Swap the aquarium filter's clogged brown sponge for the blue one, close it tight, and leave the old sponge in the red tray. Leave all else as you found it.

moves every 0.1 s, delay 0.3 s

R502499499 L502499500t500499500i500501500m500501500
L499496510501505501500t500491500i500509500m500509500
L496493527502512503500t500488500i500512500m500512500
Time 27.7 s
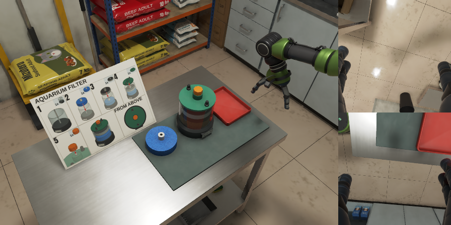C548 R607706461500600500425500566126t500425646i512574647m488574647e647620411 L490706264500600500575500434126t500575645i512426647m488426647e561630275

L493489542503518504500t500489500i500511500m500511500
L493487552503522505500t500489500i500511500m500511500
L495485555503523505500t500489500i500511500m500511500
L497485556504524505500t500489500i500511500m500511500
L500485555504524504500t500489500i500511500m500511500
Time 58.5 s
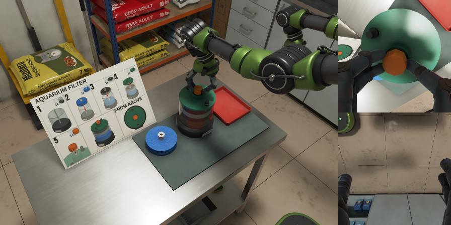C548 R637706512500600500434500575126t500425646i512574647m488574647e670620457 L531685450484599504594517470028t500524645i512479646m488480646e576609387

L500498500501503501500t500501500i500499500m500499500
L500498500501509501500t500502500i500498500m500498500
L500498499501517500500t500502500i500496500m500496500
L500498499500536500500t500503500i500495500m500495500
L500499498500555500500t500504500i500495500m500494500
L501499497500569500500t500504500i500496501
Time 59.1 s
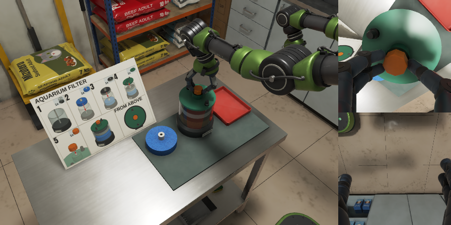C548 R637706512500600500434500575126t500425646i512574647m488574647e670620457 L530685451484598505593517468032t500527645i512478646m488478646e576609386

L502498496500575500500m500497501
L502498496499578500500
L502498496499579500500i500499500m500499500
L502498497499579500500t500498500
L501499496499579501500
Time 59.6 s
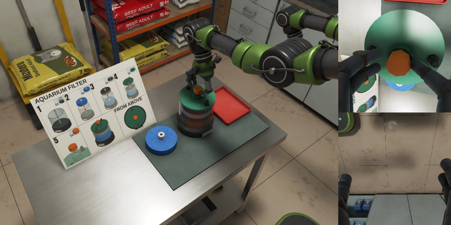C548 R637706513500600500434500575126t500425646i512574647m488574647e670621457 L530685451491598516550518415044t500533645i512471646m488472646e577607389

L501499497499579501500
L501499497499579501500
L500499498499579501500
L500499498500578501500
L500499498500578501500
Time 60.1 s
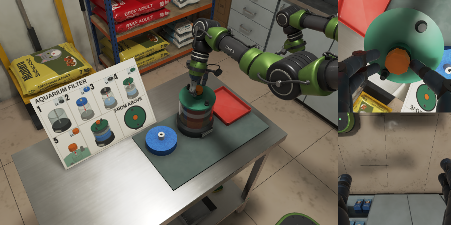C548 R637706512500600500434500575126t500425646i512574647m488574647e670621457 L530685451510598516448519416043t500531645i512471646m488471646e583615386

L500499498501578501500
L500499498501579501500
L499499499501575501500
L498499499502555502500
hold
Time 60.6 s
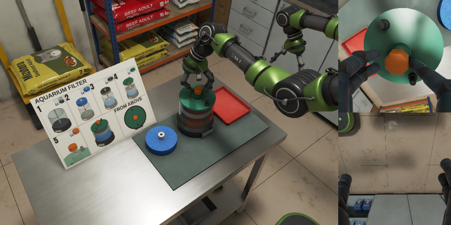C548 R637706512500600500434500575126t500425646i512574647m488574647e670620457 L531685451519598498402519506043t500531645i512471646m488471646e588624379

L499499499501513501500
hold
hold
hold
L501499498500499500500t500496500i500504500m500504500
